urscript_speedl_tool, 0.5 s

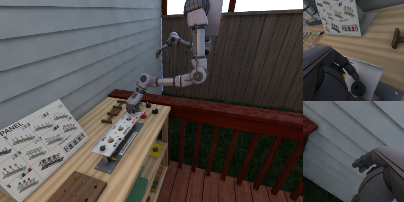R 94 400 1588, 0 100 0, -93 0 36, 96, tips 15 -12 123, 26 105 124, 5 106 125, -16 106 122, -40 102 103. L -142 558 863, 1 100 2, 81 -1 58, 18, tips 15 -23 125, 23 -70 126, 5 -43 74, -11 -40 66, -27 -38 59. Base. Camera 686, -2 49 87, 100 4 0

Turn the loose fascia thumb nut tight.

speedl(in_tool([0.000, 0.000, 0.000, 0.00, 0.00, 0.00]), a=5) # right
rq_move(0) # right
set_thumb([0.000, 0.000, 0.000]) # right
set_index([0.000, 0.000, 0.000]) # right
set_middle([0.000, 0.000, 0.000]) # right
set_ring([0.000, 0.000, 0.000]) # right
set_little([0.000, 0.000, 0.000]) # right
speedl(in_tool([-0.001, 0.005, -0.002, 0.01, -0.01, -1.30]), a=5) # left
rq_move(207) # left
set_thumb([0.000, 0.000, 0.000]) # left
set_index([0.000, 0.000, 0.000]) # left
set_middle([0.000, 0.000, 0.000]) # left
set_ring([0.000, 0.000, 0.000]) # left
set_little([0.000, 0.000, 0.000]) # left
set_base([0.000, 0.000, 0.000])
